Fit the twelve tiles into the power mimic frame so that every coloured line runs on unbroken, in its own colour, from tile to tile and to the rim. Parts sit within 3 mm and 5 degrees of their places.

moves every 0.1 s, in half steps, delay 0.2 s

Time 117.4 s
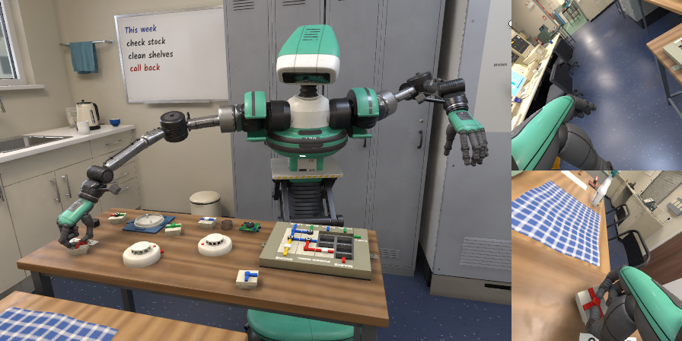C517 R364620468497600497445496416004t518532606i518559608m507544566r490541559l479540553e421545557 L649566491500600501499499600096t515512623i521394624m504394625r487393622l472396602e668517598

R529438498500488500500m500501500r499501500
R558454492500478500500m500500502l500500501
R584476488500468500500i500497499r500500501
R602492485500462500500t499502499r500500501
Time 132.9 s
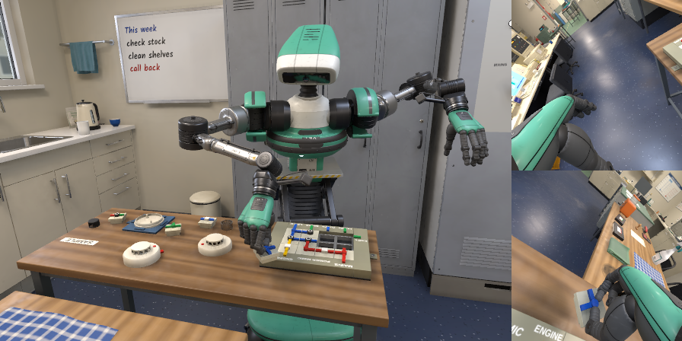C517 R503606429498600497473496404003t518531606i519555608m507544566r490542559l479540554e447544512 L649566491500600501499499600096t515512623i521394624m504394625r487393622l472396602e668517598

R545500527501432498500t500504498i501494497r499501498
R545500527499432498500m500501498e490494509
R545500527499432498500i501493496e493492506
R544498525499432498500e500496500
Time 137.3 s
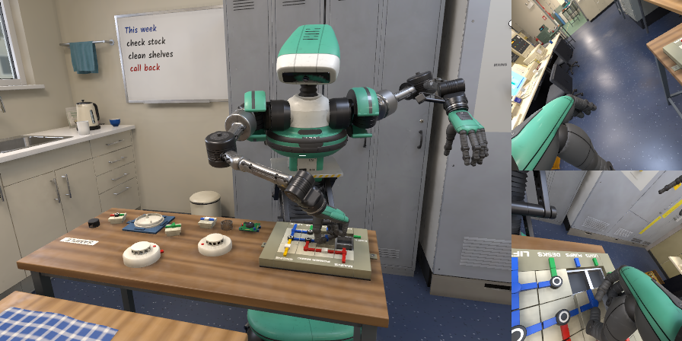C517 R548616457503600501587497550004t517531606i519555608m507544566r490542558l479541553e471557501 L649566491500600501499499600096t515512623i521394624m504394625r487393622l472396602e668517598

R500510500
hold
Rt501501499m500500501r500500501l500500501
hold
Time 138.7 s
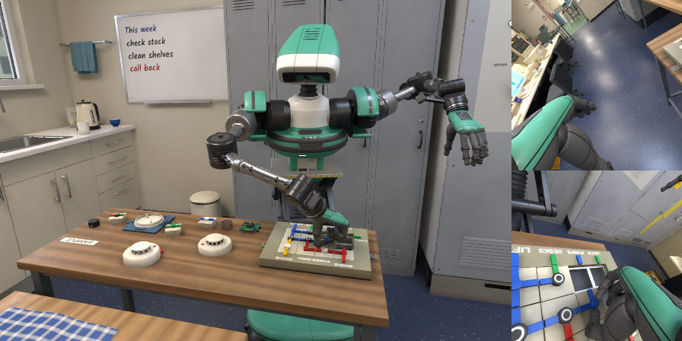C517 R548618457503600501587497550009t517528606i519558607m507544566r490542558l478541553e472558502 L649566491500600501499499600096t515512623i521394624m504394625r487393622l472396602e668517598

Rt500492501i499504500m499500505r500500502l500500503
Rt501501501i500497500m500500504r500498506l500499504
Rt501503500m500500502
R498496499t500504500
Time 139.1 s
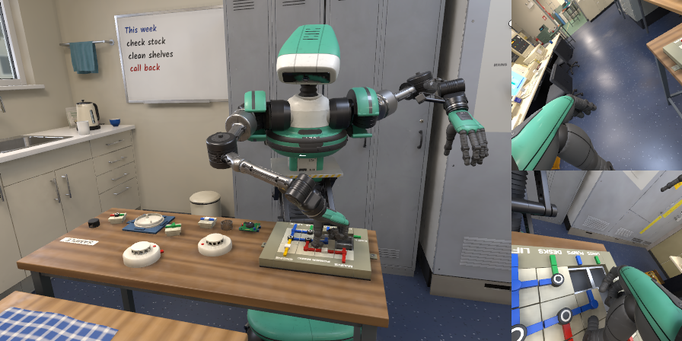C517 R549618457503600501587497550026t516518606i516574607m506544573r490542561l478540557e472557502 L649566491500600501499499600096t515512623i521394624m504394625r487393622l472396602e668517598

R500482500t500503500
R498460501e491478496
R494440502500502500500t500499500e484468496
R477440500500510500500t500501499i500497499m500500499r500500499l501500499e468470505
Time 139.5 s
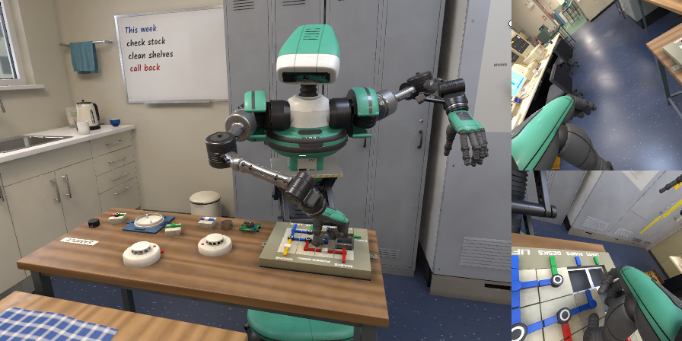C517 R548616457503600501587497550019t516523606i517570607m506544574r490540566l478539560e472557501 L649566491500600501499499600096t515512623i521394624m504394625r487393622l472396602e668517597

R454450500500520500500t501501500i500500501m500500501r500501500l501500500
R428468501500530500500i500499500m501500500
R405488501502538499500i500501501m500500501r500500501
R395498502502544499500i500501500e406492559
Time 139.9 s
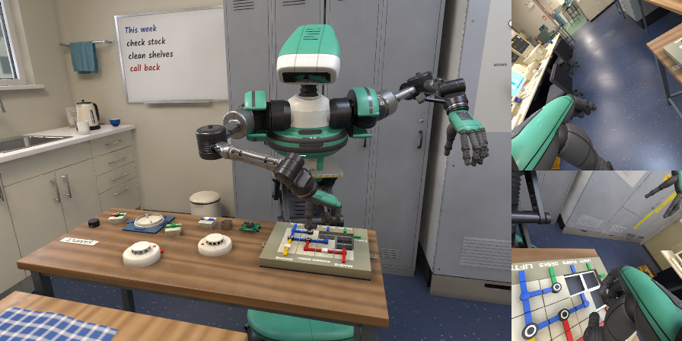C517 R543605457503600500590497543018t516523606i517569607m506544574r490540566l479539559e464551503 L649566491500600501499499600096t515512623i521394624m504394625r487393622l472396602e668517598

R391500503500544500500e411488568
R391498503500544500500r500500499e420488572
R390498501502544499500e431488573
R390502501502544499500e439490575
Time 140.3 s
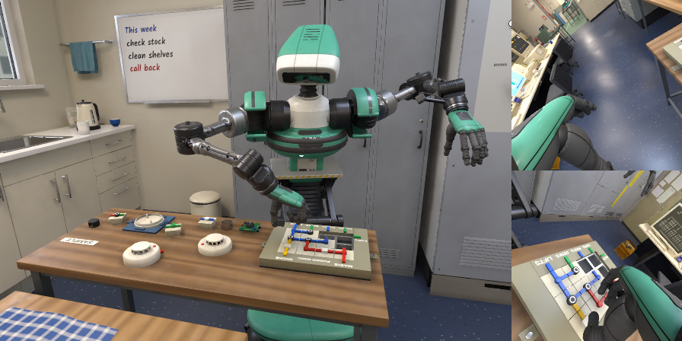C517 R522604457503600500599497514018t517524606i517570608m506544575r490540567l479539560e444549515 L649566491500600501499499600096t515512623i521394624m504394625r487393622l472396602e668517598

R392500500500546500500e448488574
R393500502501546502500
R391500503501544502500
R390500501500544500500
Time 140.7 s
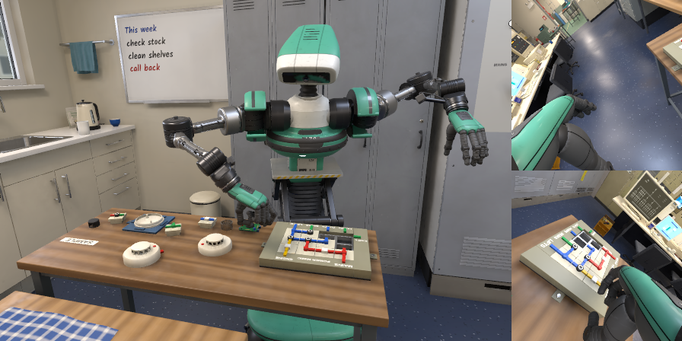C517 R495604457503600499597496476018t517524606i517570608m506544575r490540566l479539560e431546532 L649566491500600501499499600096t515512623i521394624m504394625r487393622l472396602e668517598

R392500500500544500500
R392500500501544502500
R390498501501546502500
R390498501500546500500
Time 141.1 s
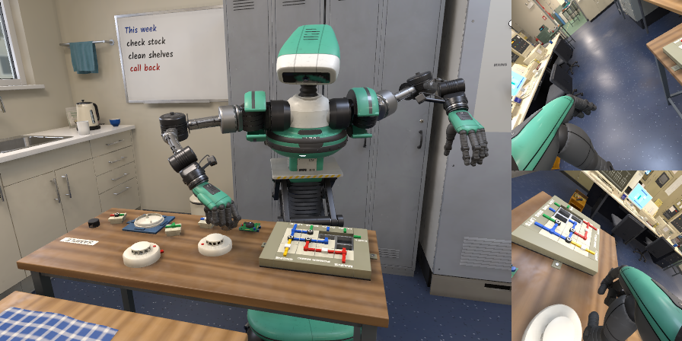C517 R471604457503600498584497445018t517524606i517570608m506544575r490540566l479539560e424544547 L649566491500600501499499600096t515512623i521394624m504394625r487393622l472396602e668517598

R392500500500544500500
R392500500500544500500
R392500500500544500500
R390500501501546502500
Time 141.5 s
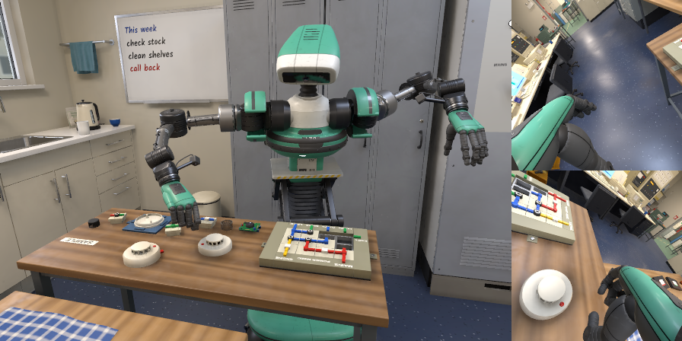C517 R448604457502600497560497420018t517524606i517570608m506544575r490540566l479539560e421542558 L649566491500600501499499600096t515512623i521394624m504394625r487393622l472396602e668517598

R391500503501546502500
R393498502500544500500
R392500500500544500500
R392500500501544502500
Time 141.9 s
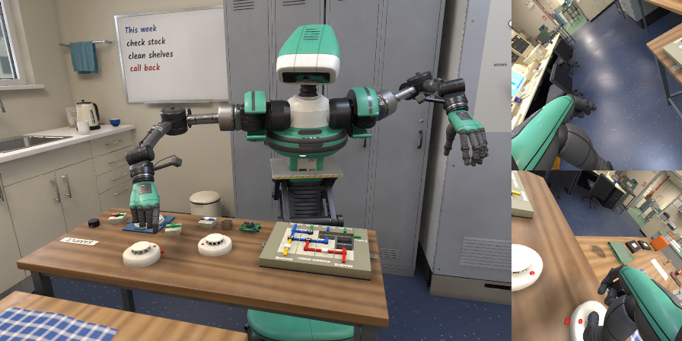C517 R424604458501600497530497405018t517524606i517570608m506544575r490540566l479539560e420541563 L649566491500600501499499600096t515512623i521394624m504394625r487393622l472396602e668517598

R392500500501546502500
R394498500501544502500
R399500501501542502500
R415500500499536502500
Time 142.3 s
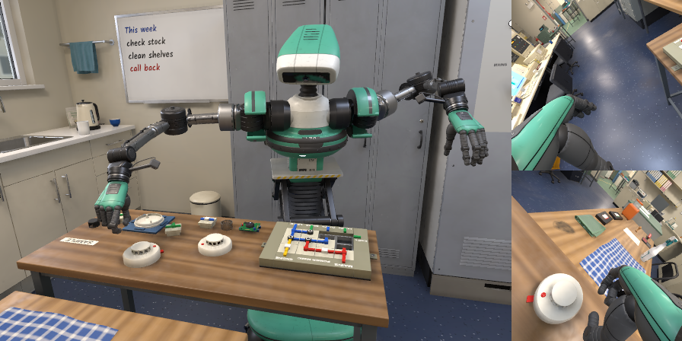C517 R401604458500600497497497400018t517524606i517570608m506544575r490540566l479539560e420540564 L649566491500600501499499600096t515512623i521394624m504394625r487393622l472396602e668517598

R440500500499526502500
R466500499500514500500
R487500499
hold
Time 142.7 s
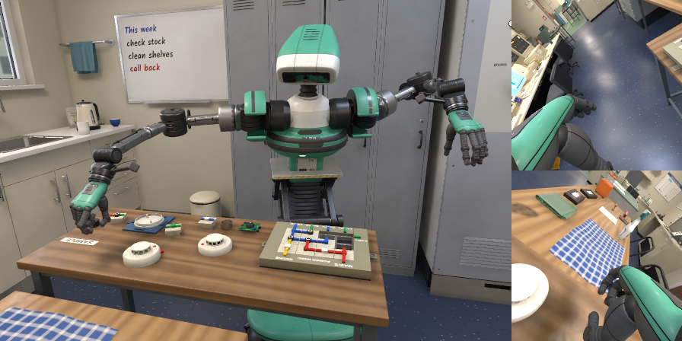C517 R384604458499600497474497404018t517524606i517570608m506544575r490540566l479539560e420542561 L649566491500600501499499600096t515512623i521394624m504394625r487393622l472396602e668517598

hold
hold
R500498500
hold
hold
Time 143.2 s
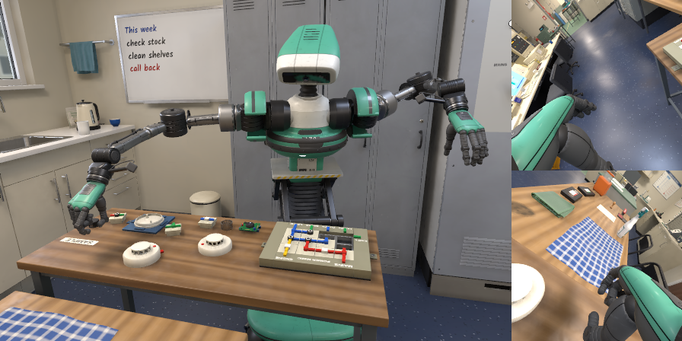C517 R384604458499600497473497404018t517524606i517570608m506544575r490540566l479539560e421542560 L649566491500600501499499600096t515512623i521394624m504394625r487393622l472396602e668517598

hold
B498502495
B492506482
B484512464
B477518449
B474521441
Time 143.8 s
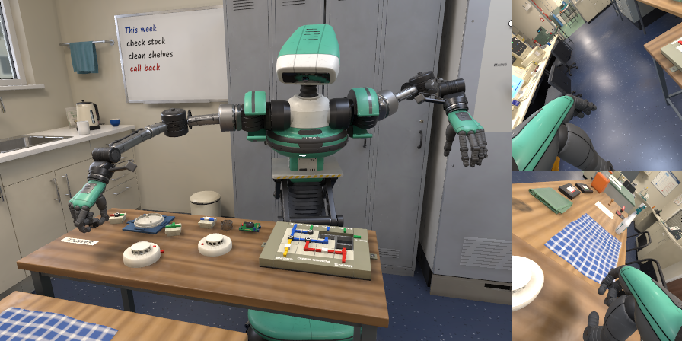C517 R382604462499600498471498404018t517524606i517570608m506544575r490540566l479539560e421542564 L648566489500600501501499600096t515512623i521394624m504394625r487393622l472396602e669517596

B474522440
B477519447
B483514460
B491507479
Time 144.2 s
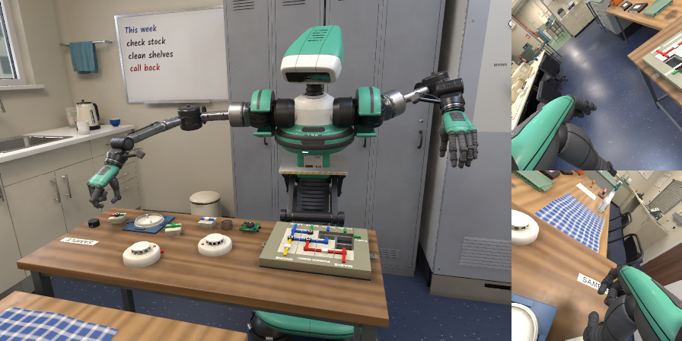C517 R372603508499600497454497411018t517524606i517570608m506544575r490540566l479539560e428542595 L639566485500600500520500598096t515512623i521394624m504394625r487393622l472396602e678517586

hold
hold
hold
hold
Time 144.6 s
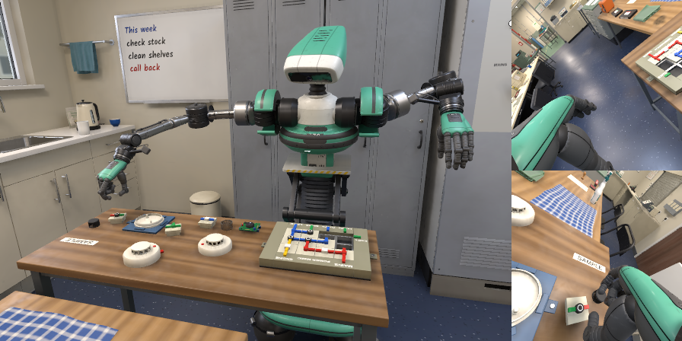C517 R371603520499600497449497414018t517524606i517570608m506544575r490540566l479539560e434542609 L637566484500600501525499597096t515512623i521394624m504394625r487393622l472396602e682517581

hold
hold
hold
hold
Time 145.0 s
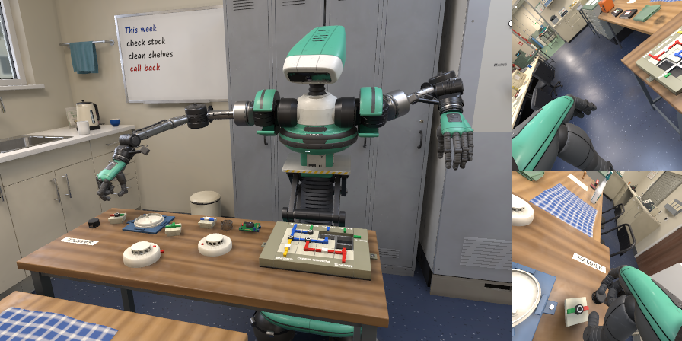C517 R371603520499600498449497414018t517524606i517570608m506544575r490540566l479539560e433542609 L636566483500600501525499597096t515512623i521394624m504394625r487393622l472396602e682517581

R499506498
R500512500
R499522498
R497528499
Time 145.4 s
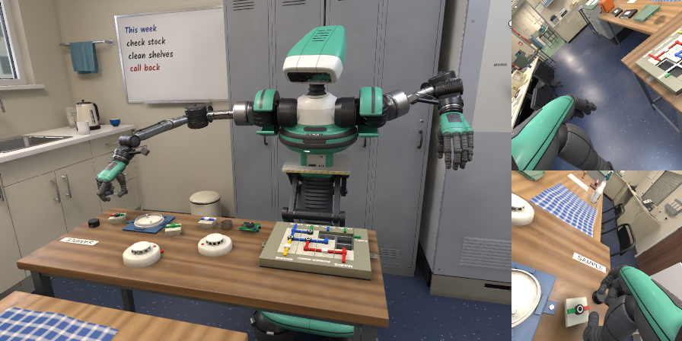C517 R371604520499600498449497414018t517524606i517570608m506544575r490540566l479539560e433542609 L636566483500600501525499597096t515512623i521394624m504394625r487393622l472396602e682517581

R497526499498500501500
R497516499
R500508500
hold
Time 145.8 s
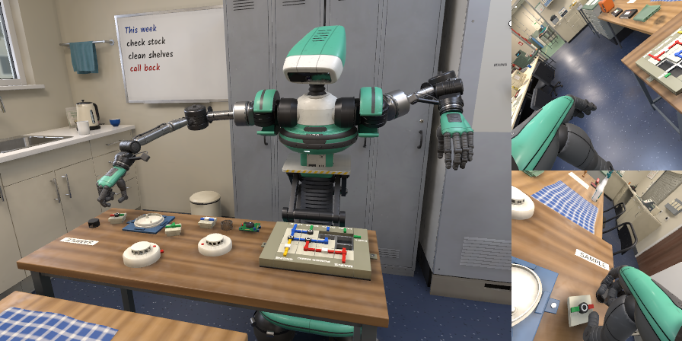C517 R371610520498600497449497414018t517524606i517570608m506544575r490540566l479539560e433543608 L636566483500600501525499597096t515512623i521394624m504394625r487393622l472396602e682517581

hold
hold
R501506497
R501514497
R502526496
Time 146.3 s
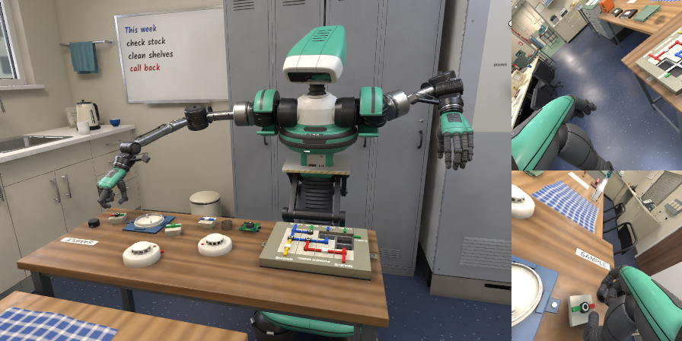C517 R371611520498600497449496414018t517524606i517570608m506544575r490540566l479539560e433543607 L636566483500600501525499597096t515512623i521394624m504394625r487393622l472396602e682517581

R503532498
R502532499
R500526500500502500500
R500520500
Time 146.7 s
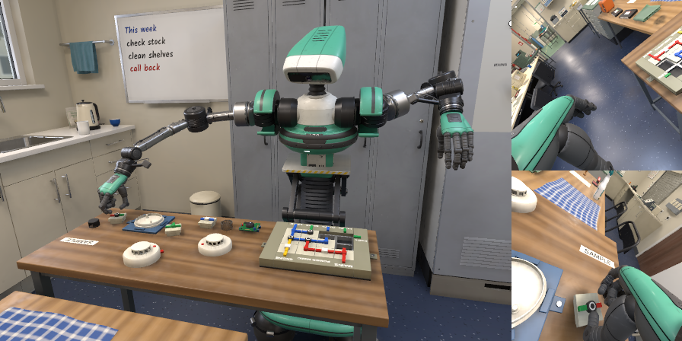C517 R371616519498600497449497414018t517524606i517570608m506544575r490540566l479539560e433545606 L636566483500600501525499597096t515512623i521394624m504394625r487393622l472396602e682517581

R500512500
hold
R500500500
hold
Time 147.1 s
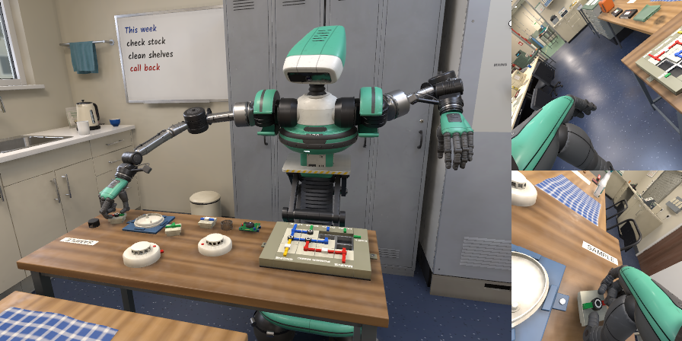C517 R371620519498600497449497414018t517524606i517570608m506544575r490540566l479539560e433546604 L636566483500600501525499597096t515512623i521394624m504394625r487393622l472396602e682517581

hold
R500502500
hold
R500504500t499500501
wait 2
Rt501505500i501495500
hold
R500502500i501495500
R500502500i500495500
Ri500495500
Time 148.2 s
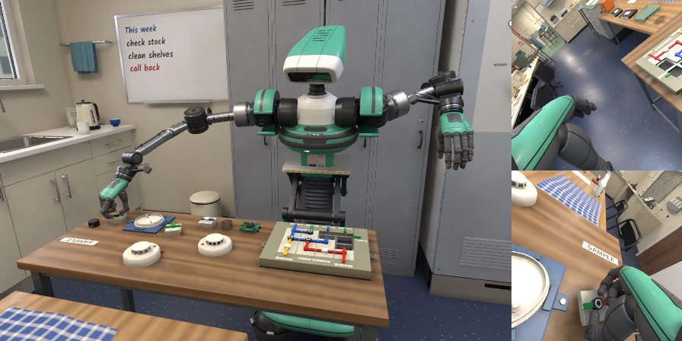C517 R371620519498600497449497414013t517527606i518567608m506544575r490540566l479539560e433546604 L636566483500600501525499597096t515512623i521394624m504394625r487393622l472396602e682517581

Rt500502501i500495500
Rt500503500i500495500
Rt500499500i501495500
Rt500501500i500498499m500500499l500500499
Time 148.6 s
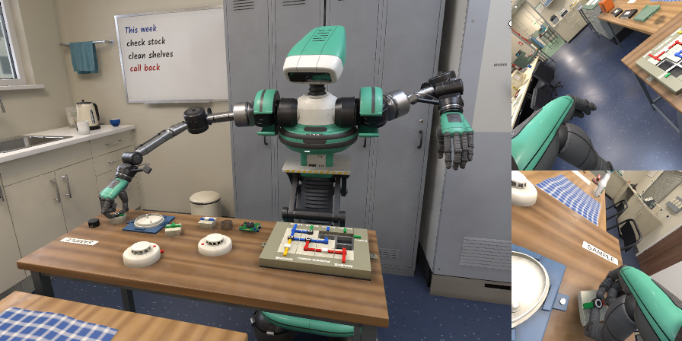C517 R371620519498600497449497414008t517529606i518561608m506543575r490540566l479539560e433546604 L636566483500600501525499597096t515512623i521394624m504394625r487393622l472396602e682517581

Rt501504499i501497498m500500497r500500498l500500498
Rt501507498i501496497r500500497l500500497
Rt501505498m500500497r500500497l501500497
Rt500506498i501492497m500500497r500500497
R500500500m500500497r500500497l501501497
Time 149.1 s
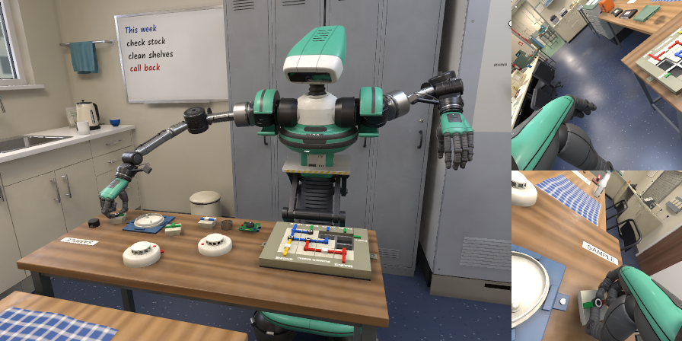C517 R371620519498600497449497414006t518531606i518560608m506544572r490540564l479539557e433546604 L636566483500600501525499597096t515512623i521394624m504394625r487393622l472396602e682517581

R500488500i501492497m500500497r500500497
R500474500
R503452498m500500497r500501497l500500498
R514438496500496500500
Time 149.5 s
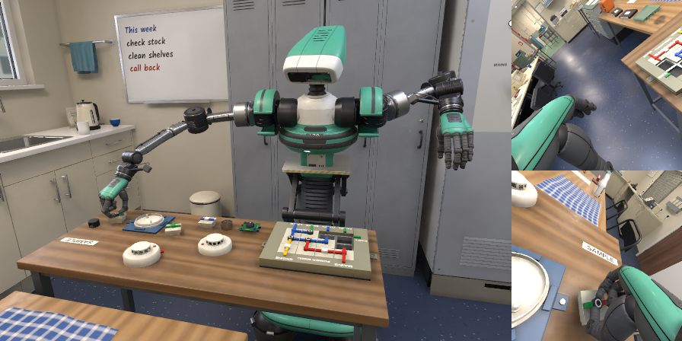C517 R371619519498600497449497414006t518531607i518560609m506544568r490540560l479540554e433546605 L636566483500600501525499597096t515512623i521394624m504394625r487393622l472396602e682517581

R535444489500492500500m500500497l500500498
R561462478500488500500m500500497r499501498l500501499
R582482470500484500500
R596494467500482500500
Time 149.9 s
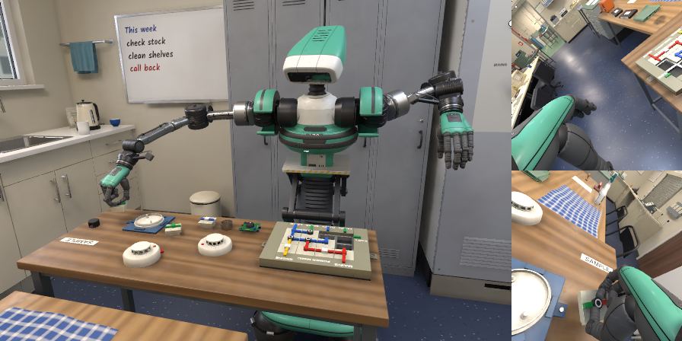C517 R377608517498600497452496412006t518531607i518560609m506544565r491541558l479540552e433543609 L636566483500600501525499597096t515512623i521394624m504394625r487393622l472396602e682517581

R604500465501482497500m500501499r500501499l500501499
R606500464501480497500
R604500465500480500500
R603500463500480500500
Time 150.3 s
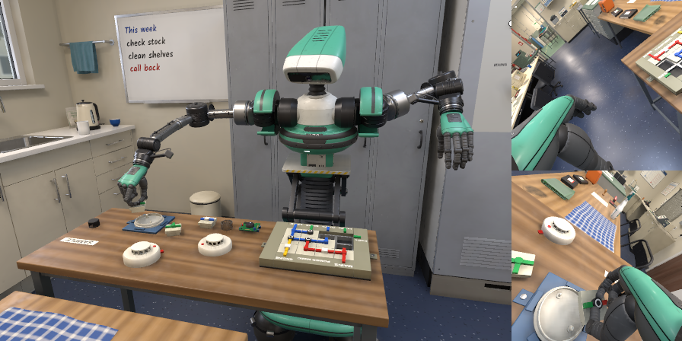C517 R397606510499600497464497407006t518531607i518560609m506544563r490542556l478541551e434541612 L636566483500600501525499597096t515512623i521394624m504394625r487393622l472396602e682517581

R603500463499480498500
R604500465501480497500
R604500465502480499500
R604500465500480500500
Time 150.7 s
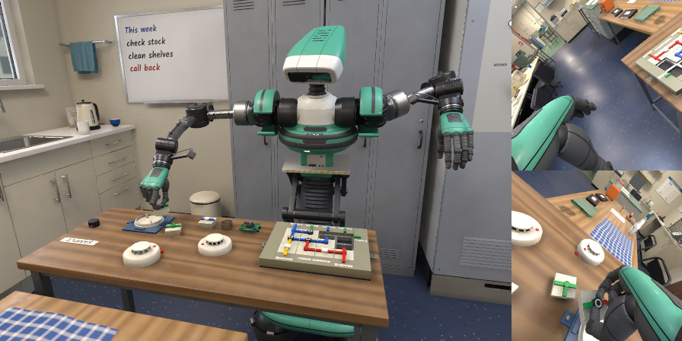C517 R420606502499600496478496403006t518531607i518560609m506545563r490542556l478542551e434541611 L636566483500600501525499597096t515512623i521394624m504394625r487393622l472396602e682517581

R605500462499480498500
R603498463499480498500e497510460
R603498463500480500500
R604498465500480500500
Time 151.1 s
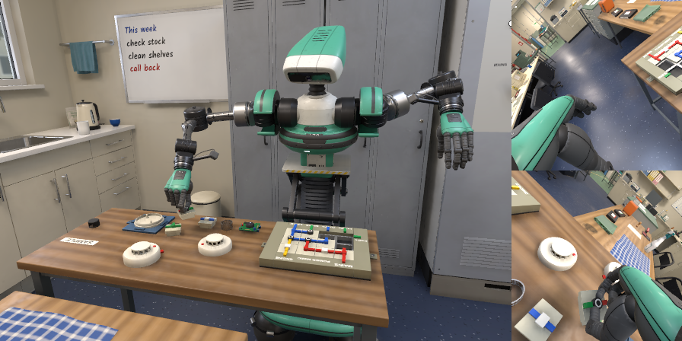C517 R440606495500600497491497400006t518531607i518560609m506545563r490542556l478542551e433544605 L636566483500600501525499597096t515512623i521394624m504394625r487393622l472396602e682517581

R605502466502480499500
R602500464500482500500
R603500463499482498500
R604500465499480498500e515514431
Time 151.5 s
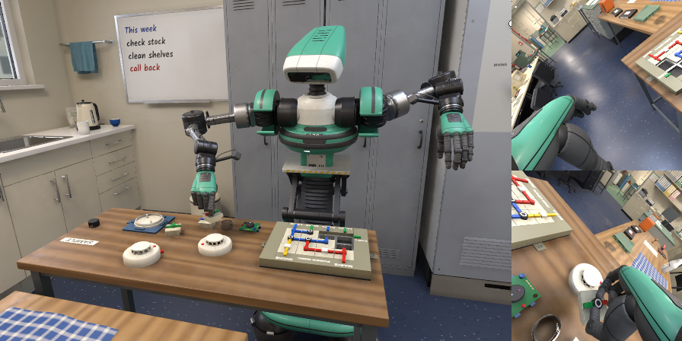C517 R465606486500600497508497400006t518531607i518560609m506545563r490542556l478542551e433548593 L636566483500600501525499597096t515512623i521394624m504394625r487393622l472396602e682517581

R604500465500480500500
R602498464500480500500
R603498463499480498500
R603498463497480499500
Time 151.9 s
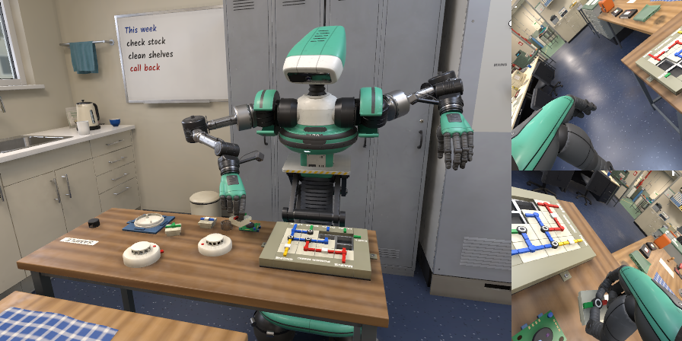C517 R488606479501600497522497403006t518531607i518560609m506545563r490542556l478542551e437551579 L636566483500600501525499597096t515512623i521394624m504394625r487393622l472396602e682517581

R604498465498480501500
R603498466500480500500e547506426
R602498464500482500500e553502428
R603500463499482498500e559506431
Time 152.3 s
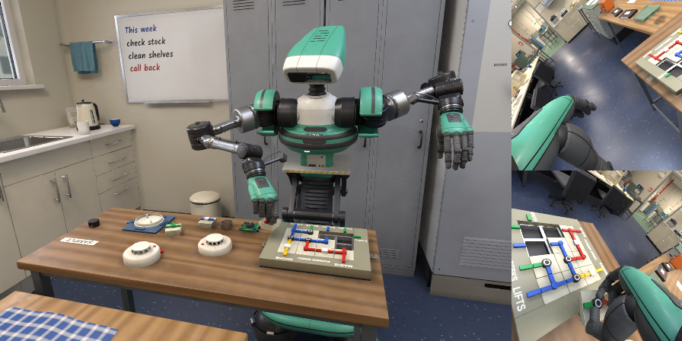C517 R510606471501600497537497407006t518531607i518560609m506545563r490542556l478542551e445556563 L636566483500600501525499597096t515512623i521394624m504394625r487393622l472396602e682517581

R604500465499480498500
R603500466497480499500
R603498463498480501500
R602500464500482500500
